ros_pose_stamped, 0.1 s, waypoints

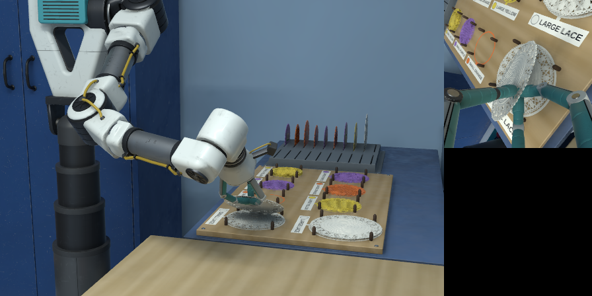R -204 -548 866, 75 -1 -67, -67 0 -75, 0, tips 0 -7 199, 4 3 199, -4 3 199. Base. Camera -1578 -878 1300, 94 27 -22, 28 -96 0
pose: {position: {x: -0.2040, y: -0.5478, z: 0.8656}, orientation: {x: -0.643, y: 0.648, z: -0.290, w: 0.288}}
gripper: {position: 0.0000}
thumb: {thumb_x: 0.0000, thumb_y: -0.0075, thumb_z: 0.1987}
index: {index_x: 0.0037, index_y: 0.0030, index_z: 0.1988}
middle: {middle_x: -0.0043, middle_y: 0.0030, middle_z: 0.1986}
base: {forward: 0.0000, left: 0.0000, turn_left: 0.000}

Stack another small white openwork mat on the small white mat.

pose: {position: {x: -0.1980, y: -0.5476, z: 0.8173}, orientation: {x: -0.644, y: 0.648, z: -0.288, w: 0.285}}
gripper: {position: 0.0002}
thumb: {thumb_x: 0.0000, thumb_y: -0.0087, thumb_z: 0.1984}
index: {index_x: 0.0045, index_y: 0.0031, index_z: 0.1987}
middle: {middle_x: -0.0050, middle_y: 0.0032, middle_z: 0.1985}
base: {forward: 0.0000, left: -0.0001, turn_left: 0.000}
